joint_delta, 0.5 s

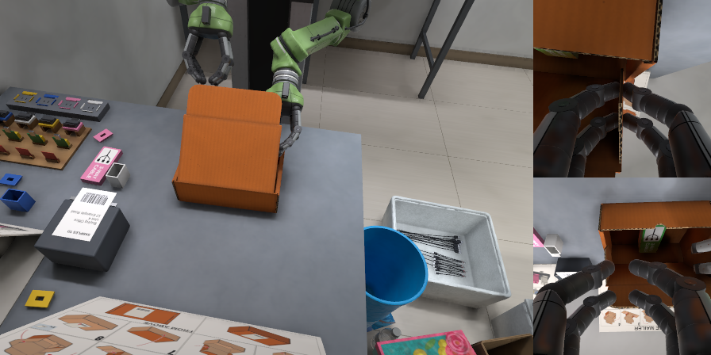R joints -40 -52 57 121 12 -112 -23, 388 -72 201, 66 2 -75, -3 100 0, 14, tips 19 -15 146, 18 15 146, -18 15 147, -18 -15 146. L joints -29 -41 32 108 125 53 127, 487 105 113, 91 3 -42, -7 99 -7, 0, tips 18 5 147, 18 -7 146, -18 -7 146, -18 6 146. Torso joints 717. Base. Camera 982 140 634, -61 -7 -79, -15 99 3

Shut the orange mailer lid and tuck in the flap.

R520636759155744229650501t500500500i500500500m500501500r500500500 L500501498501503502497501t500478487i500531480m500532480r500473484 B500500500
